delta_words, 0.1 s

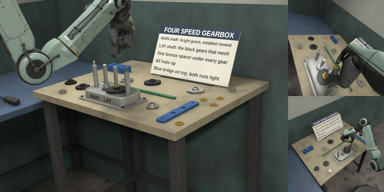R -119 326 1429, -14 99 1, 15 1 99, 11, tips 22 35 129, 24 76 131, 8 54 76, -13 52 67. Base. Camera 494, -2 32 95, 100 6 0

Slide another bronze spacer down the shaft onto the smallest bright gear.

R left 39 down 5 away 25 ccw 1 tipleft 1 close 11t501503498i501496499m500500500r500500500 B500500500
